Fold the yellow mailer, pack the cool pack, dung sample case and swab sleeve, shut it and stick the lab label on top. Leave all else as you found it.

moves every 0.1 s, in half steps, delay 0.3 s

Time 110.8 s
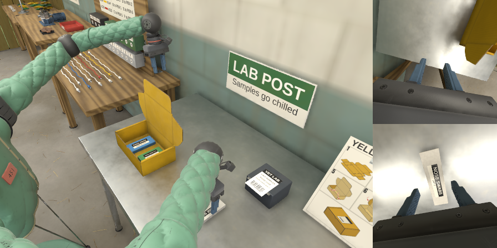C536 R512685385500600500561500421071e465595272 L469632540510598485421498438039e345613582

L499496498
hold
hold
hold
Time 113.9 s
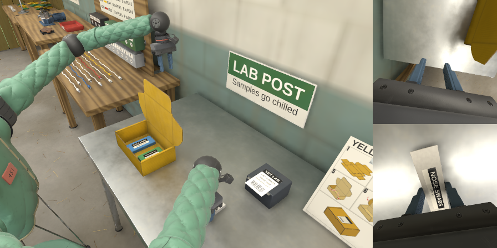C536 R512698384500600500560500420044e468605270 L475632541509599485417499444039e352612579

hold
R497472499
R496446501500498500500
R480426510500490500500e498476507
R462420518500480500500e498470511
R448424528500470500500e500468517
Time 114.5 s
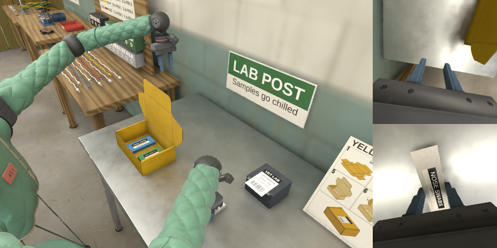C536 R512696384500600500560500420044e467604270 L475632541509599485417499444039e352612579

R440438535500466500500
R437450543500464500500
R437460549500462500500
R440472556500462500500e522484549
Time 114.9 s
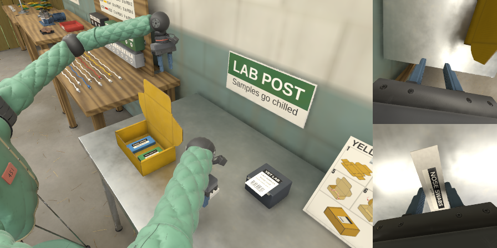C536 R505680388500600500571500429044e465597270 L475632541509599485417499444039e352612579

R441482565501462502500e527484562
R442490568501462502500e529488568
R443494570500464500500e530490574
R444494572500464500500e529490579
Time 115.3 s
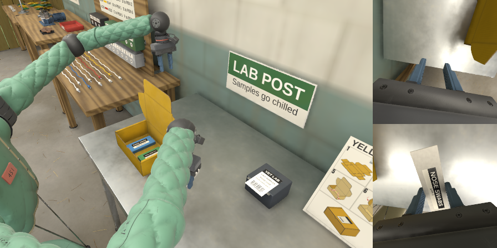C536 R492672399501600500588499452044e467593276 L475632541509599485417499444039e352612579

R443494570500464500500e528492577
R443494570500464500500e527496579
R444494572503462501500e525498585
R444494574501462502500e524500587
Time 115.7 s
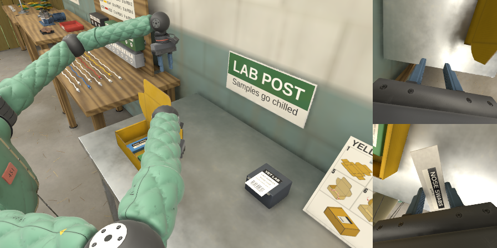C536 R479670415500600500598500478044e472589291 L475632542509599485417499444039e352612579

R448494573500462500500e522500588
R451494574502464499500e518504589
R454494577502464499500e517506592
R456496578500464500500e516510594
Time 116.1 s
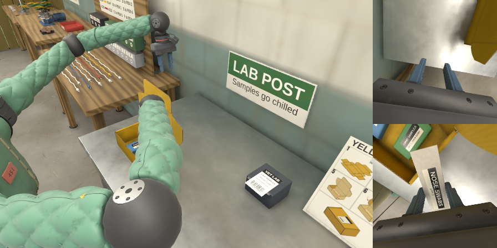C536 R467669431500600500600500507044e477586308 L475632542509599485417499444039e352612579

R460494581500462500500e513510598
R463494580503462501500e508512595
R463496578503464501500
R474510552500478500500
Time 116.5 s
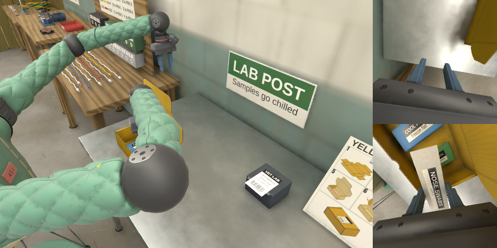C536 R457669448500600499594500534044e480585327 L475632542509599485417499444039e352612579

R486522526500488500500
R496516506
R497504499502498499500
hold
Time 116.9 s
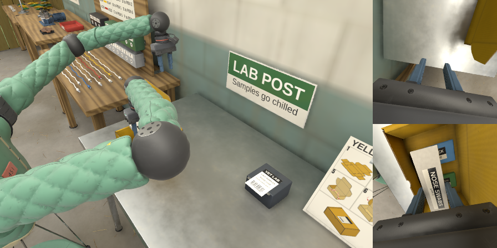C536 R450670464500600499583501556044e481587345 L475632542509599485417499444039e352612579

hold
R497526499
R495558498e511536517
R497578497e512544521
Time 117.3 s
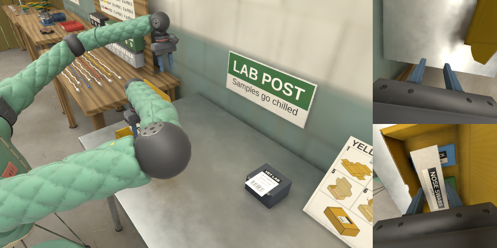C536 R450672465500600500582500558044e481588346 L475632541509599485417499444039e352611579

R499574498e512546521
R499554498e511540517
R499530496500502500513e507528512
R497512497
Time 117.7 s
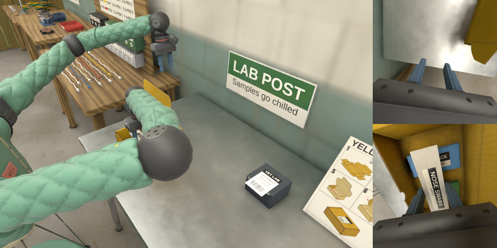C536 R449683465500600500582500558044e483593348 L475632542509599485417499444039e352612579

hold
hold
hold
hold
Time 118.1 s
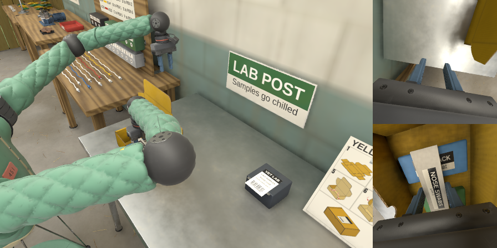C536 R449692465500600500582500557044e484598350 L475632542509599485417499444039e352612579

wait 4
R499496496
hold
hold
hold
R499468498
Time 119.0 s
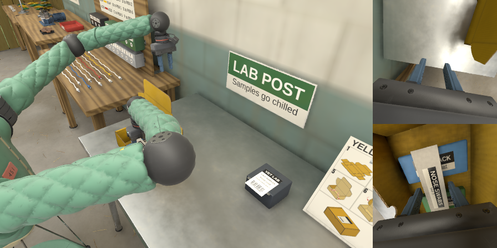C536 R449691465500600500582500557057e484598350 L475632542509599485417499444039e352612579

R499436498
R499406498e490462489
R499392498e485452488
R499384498e485454488
R499384498e485458488
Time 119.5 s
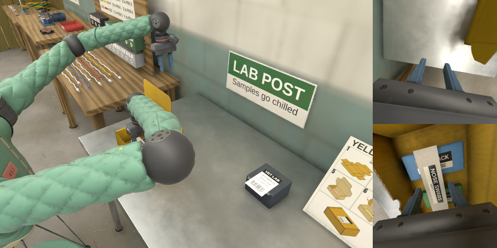C536 R449685465500600500582500557057e483595348 L475632542509599485417499444039e352612579

R499384498e484458491
R497390497e485462493
R499408498e487470499
R499432498e491480499
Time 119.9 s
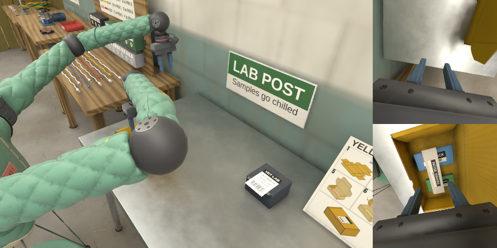C536 R449661465500600500582500557057e479583344 L475632542509599485417499444039e352612579

R499466498
R499486498
hold
R499498496
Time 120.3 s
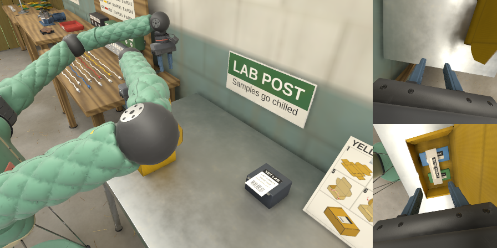C536 R449642465500600500582500557057e475574342 L475632542509599485417499444039e352612579

hold
hold
B497499500
B488497501
B476493501
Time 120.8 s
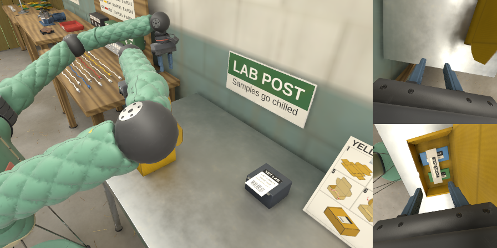C536 R449640465500600500582500557057e475574342 L475632542509599485417499444039e352612579

B464490501
B454488501
B444486500
B441485501
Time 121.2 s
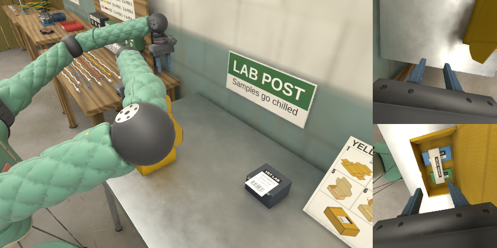C536 R446641463499600499582501557057e471573339 L471633540508599485417498444039e347612576

B440483503
B442483503
B445484503
B453486503
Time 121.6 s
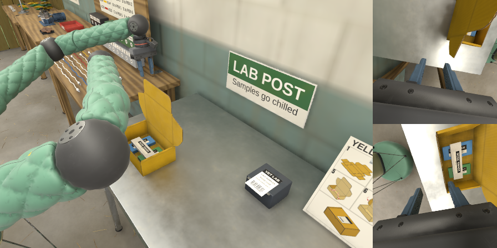C536 R425640448500600500582500557057e452573325 L450631525509599486417499444039e327611563

B462488502
B474492501
B485496501
hold
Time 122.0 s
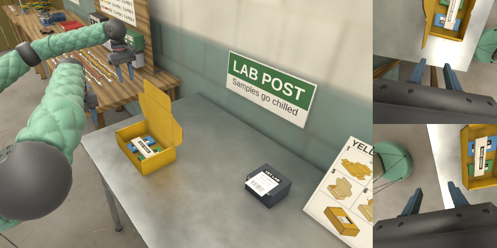C536 R405640435500600500581500558057e433574313 L429632512509599485418499443039e306612548

hold
hold
hold
hold
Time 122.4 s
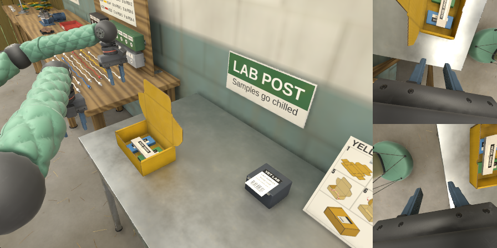C536 R399641431500600500581500558057e427574309 L423632508509599485418499443039e300612544

hold
hold
hold
hold
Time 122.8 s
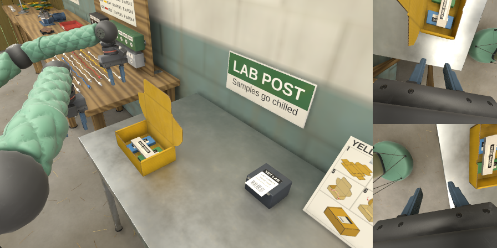C536 R399640431500600500581500558057e427574308 L423632508509599485418499443039e300612544

R502498495
R524498489505500502500 L504498499
R549500484509500507497 L511502502
R579504477514500510500e524552450 L521506505
